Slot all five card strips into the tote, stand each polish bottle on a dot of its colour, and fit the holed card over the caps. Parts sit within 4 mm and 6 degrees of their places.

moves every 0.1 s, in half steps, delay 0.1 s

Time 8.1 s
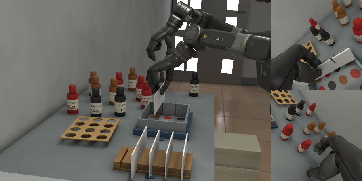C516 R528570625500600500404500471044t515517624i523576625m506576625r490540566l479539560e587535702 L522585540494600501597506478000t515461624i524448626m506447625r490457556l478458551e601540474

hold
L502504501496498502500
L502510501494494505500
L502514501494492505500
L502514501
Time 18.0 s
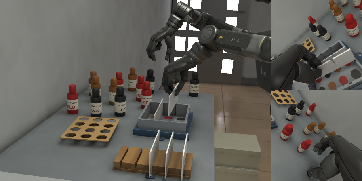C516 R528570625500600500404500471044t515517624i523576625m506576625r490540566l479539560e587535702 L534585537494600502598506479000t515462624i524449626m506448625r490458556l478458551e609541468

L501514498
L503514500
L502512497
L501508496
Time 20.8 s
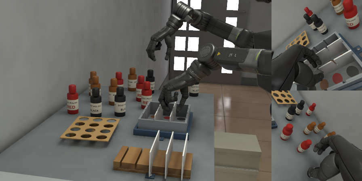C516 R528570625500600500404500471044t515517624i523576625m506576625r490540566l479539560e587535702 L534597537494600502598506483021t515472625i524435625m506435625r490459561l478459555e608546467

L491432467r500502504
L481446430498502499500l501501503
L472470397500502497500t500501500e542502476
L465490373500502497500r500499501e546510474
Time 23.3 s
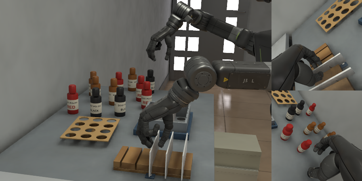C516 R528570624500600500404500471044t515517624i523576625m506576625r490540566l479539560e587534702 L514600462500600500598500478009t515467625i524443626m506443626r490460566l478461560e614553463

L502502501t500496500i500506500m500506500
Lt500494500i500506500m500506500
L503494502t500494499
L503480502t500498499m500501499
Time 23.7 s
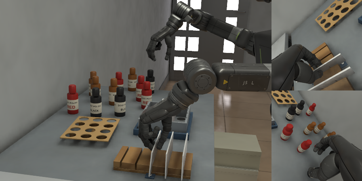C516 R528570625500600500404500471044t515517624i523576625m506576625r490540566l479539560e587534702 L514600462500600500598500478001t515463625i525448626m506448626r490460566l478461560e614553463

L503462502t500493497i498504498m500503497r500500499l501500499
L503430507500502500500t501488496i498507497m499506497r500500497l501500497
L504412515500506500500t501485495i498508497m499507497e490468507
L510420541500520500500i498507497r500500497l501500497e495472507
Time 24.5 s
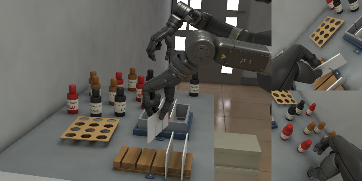C516 R528570624500600500404500471044t515517624i523576625m506576625r490540566l479539560e587534702 L517583480499600501586501449000t515462624i524449625m506449625r490460560l479461555e613547464

L533494641503572502500r500499497l500500498
L532494642504572501500
L530494641504572501500e455500529
L530494641504572501500i498508497r500499499l500499499e450496536
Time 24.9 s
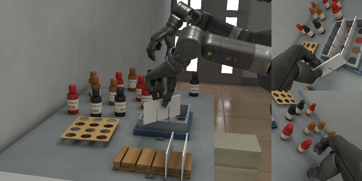C516 R528570625500600500404500471044t515517624i523576625m506576625r490540566l479539560e587534702 L522582506499600503554503416000t515462624i524449625m506449625r490459558l479461553e607549467

L531492640503572502500
L533490641503572502500
L531492637504570501500r499499499l500499499
L529494626503564500500e433500567
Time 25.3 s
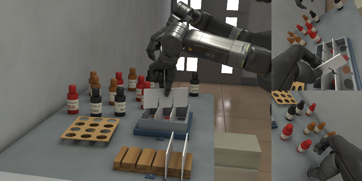C516 R528570625500600500404500471044t515517624i523576625m506576625r490540566l479539560e587535702 L527581533500600505510505401000t515462624i524449626m506449625r490458557l478459552e596549476

L525496611503556500500e441496566
L521494581502542501500
L513496554502526501500
L507496525502512501500
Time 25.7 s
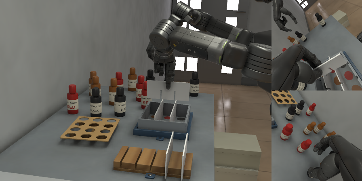C516 R528570625500600500404500471044t515517624i523576625m506576625r490540566l479539560e587535702 L530581550501600506479506402000t515462624i524449626m506449625r490458556l478459551e587548486

hold
hold
hold
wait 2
L502508501496498492500
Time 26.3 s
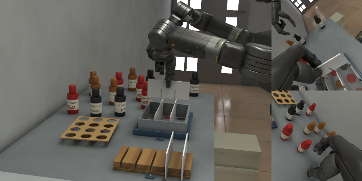C516 R528570625500600500404500471044t515517624i523576625m506576625r490540566l479539560e587535702 L531581551501600506479507403000t515462624i524449626m506449625r490458556l478459551e586548487

L500518503494494488500
L500532503494496488500
L500534500
L503524500
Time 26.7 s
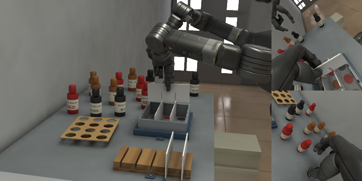C516 R528570625500600500404500471044t515517624i523576625m506576625r490540566l479539560e587535702 L530586551508600503481505402000t515462624i524449626m506449625r490458556l478459551e585550489

hold
L503500500
hold
hold
hold
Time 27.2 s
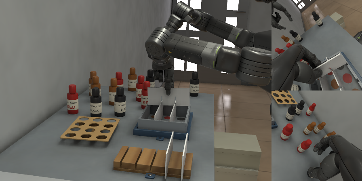C516 R528570625500600500404500471044t515517624i523576625m506576625r490540566l479539560e587535702 L531587551508600503481505402000t515462624i524449626m506449625r490458556l478459551e585551488

L502500501
L502504501
L500506500
L497508500
L500510500501498506500
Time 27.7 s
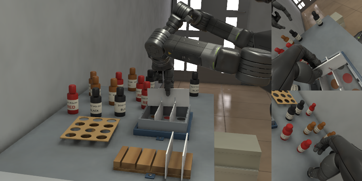C516 R528570625500600500404500471044t515517624i523576625m506576625r490540566l479539560e587535702 L530589551508600503481505402000t515462624i524449626m506449625r490458556l478459551e584552489

L506514499503498510500
L510518497503500510500e514506480
L510524497503500507500
L506534499
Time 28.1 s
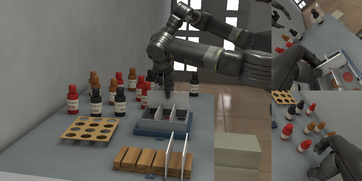C516 R528570625500600500404500471044t515517624i523576625m506576625r490540566l479539560e587535702 L531592551503600505481505402000t515462624i524449626m506449625r490458556l478459551e587553485

L503542500
L503542500
L503534500
L503520500
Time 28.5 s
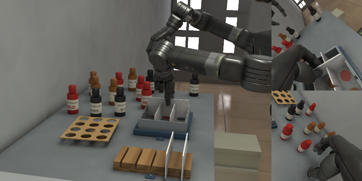C516 R528570625500600500404500471044t515517624i523576625m506576625r490540566l479539560e587535702 L531599551502600505481505402000t515462624i524449625m506449625r490458556l478459551e587557485

hold
L502500501
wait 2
Lt501493498i499504499m500504498
L501500498t500499500i500499500m500501500
Lt500501500m500499500
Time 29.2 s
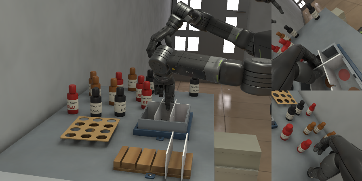C516 R528570625500600500404500471044t515517624i523576625m506576625r490540566l479539560e587535702 L531601551502600505481505402000t515463625i524448626m506448626r490458556l478459551e587558485

Lt500501500i500498500m500498500
Lt500502500i500498500m500497500
L502498501t500503500i500497500m500497500
L502494501t500508500i500489500m500490500r500500503l500500502
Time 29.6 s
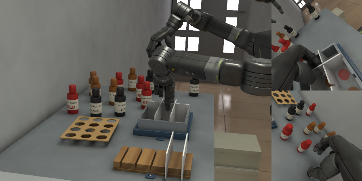C516 R528570625500600500404500471044t515517624i523576625m506576625r490540566l479539560e587535702 L531602551502600505482505402005t515465625i524446626m506445626r490458556l478459551e587558485

L502486501t500508500i500488500m500489500r500501504l500501503
L503470500t500504500m500492500r501503504l501503504
L503452500i499497500r500501505l501501505e498474503
L503428490500496500500r500500504e504462498
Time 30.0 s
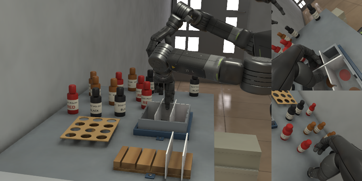C516 R528570625500600500404500471044t515517624i523576625m506576625r490540566l479539560e587535702 L531597551502600505481505402022t515472625i524435626m506435626r490460562l478461556e587556485

L498414474500488500500r500499503l500499503
L495432438498470499500r500500502l500500502
L492464401498452499500r500500502
L489490367497436500500e576494424
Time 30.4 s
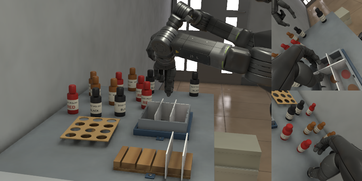C516 R528570625500600500404500471044t515517624i523576625m506576625r490540566l479539560e587535702 L530585538502600505504504400022t515472625i523435626m506434626r490460565l478461559e593550479

L487496351497428500500e582494426
L487498346497424500500e581496435
L487498346498424499500e578500445
L485498348497424498500e570500456
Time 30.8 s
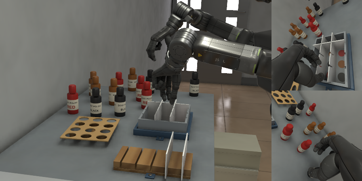C516 R528570625500600500404500471044t515517624i523576625m506576625r490540566l479539560e587534702 L528585512500600504545503411022t515472625i523435626m506434626r490460566l478461559e609550466

L487498346497424498500e561500465
L485498348496426499500e551502473
L487496349496426499500e544498480
L486498353496428499500e529498486
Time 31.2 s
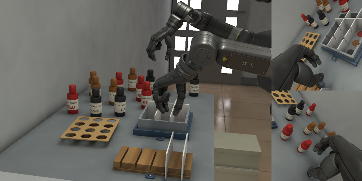C516 R528570625500600500404500471044t515517624i523576625m506576625r490540566l479539560e587535702 L525586483500600502582501443022t515472625i523435626m506434626r490460566l478461559e619550461

L487498366497432500500e519496491
L490516397497448500500
L494534432497466500500
L498546469497484500500
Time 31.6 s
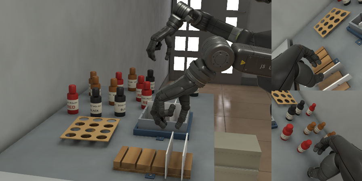C516 R528570624500600500404500471044t515517624i523576625m506576625r490540566l479539560e587535702 L523588462500600501597500475022t515472625i523435626m506434626r490460566l478461559e623550459

L500544490497494500500
L502526501
L502510504
hold
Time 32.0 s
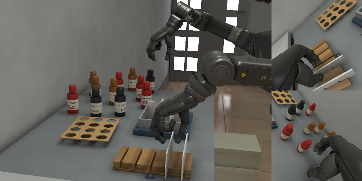C516 R528570624500600500404500471044t515517624i523576625m506576625r490540566l479539560e587535702 L523595460500600500598500478022t515472625i523435626m506434626r490460566l478461559e624552459

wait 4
L500496503
hold
hold
hold
L502512504t500494500i500506500m500506500
L502524504
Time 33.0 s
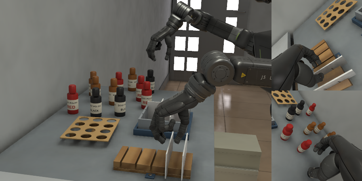C516 R528570624500600500404500471044t515517624i523576625m506576625r490540566l479539560e587535702 L523595460500600500598500478019t515470625i523436626m506436626r490460566l478461559e623552459

L502530501500498500500t500495500i500506500m500506500
L502520501t500495500i500506500m500506500
L502510501t500495500i500506500m500506500
Lt500495500i500507500m500506500
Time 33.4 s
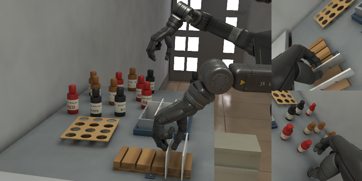C516 R528570624500600500404500471044t515517624i523576625m506576625r490540566l479539560e587535702 L523600460500600500598500479004t515463625i524445626m506444626r490460566l478461559e624554459

Lt500495499m500505499
L502494501t500497499i500503499m500502499
L502478501t501492497i499504498m500503498r500500499l501500499
L502456504500502500500t501486495i498506497m499505497r500500497l501500497
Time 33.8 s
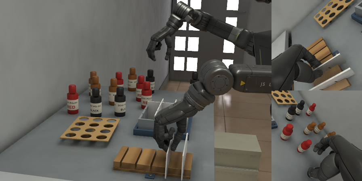C516 R528570624500600500404500471044t515517624i523576625m506576625r490540566l479539560e587535702 L523600460500600500598500479000t515463625i524449626m507448625r490460566l478461559e624554459

L504422512500506500500t502483494i498505497m499506497
L505402528500514500500i499505497m499505497r500500497l501500497e490468507
L506408558502532501500t503484494i499504497r500500497
L510436590502550501500i499503498l500500498
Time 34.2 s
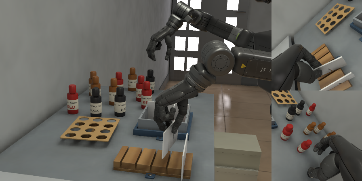C516 R528570625500600500404500471044t515517624i523576625m506576625r490540566l479539560e587535702 L523583467499600501594501466000t515461624i523448626m506447625r490460561l479461555e622549460

L511470616502566501500i499505497r500500497l500500498
L512488629502574501500
L513498634503578502500t502487496i498508497r500499497l500499498e452496523
L512498636503578502500
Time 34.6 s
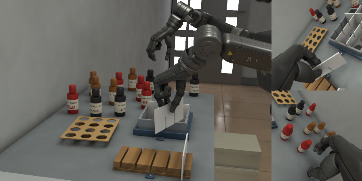C516 R528570624500600500404500471044t515517624i523576625m506576625r490540566l479539560e587535702 L525581488499600502572502431000t515460624i524447626m506447625r490460558l479460553e616549462

L512498636503578502500
L513498637504578501500r499499499l500499499
L512498639504578501500
L513498634504576501500e419498563
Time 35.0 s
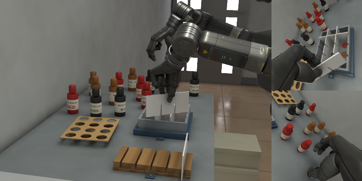C516 R528570625500600500404500471044t515517624i523576625m506576625r490540566l479539560e587535702 L526581516500600505523505403000t515460624i523447626m506447625r490458557l478459552e603549470

L514498630502574501500t501487495r500499499l500499499e421496569
L511496616502566501500e430494571
L510496590502550501500
L507498559503534500500
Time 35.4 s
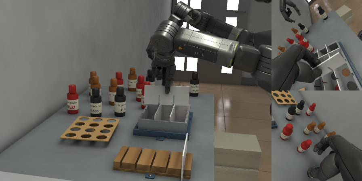C516 R528570625500600500404500471044t515517624i523576625m506576625r490540566l479539560e587535702 L528581535501600505486505401000t515460624i523447626m506447625r490458556l478458551e590548482

L505498528502516501500
L503498510502506501500
hold
hold
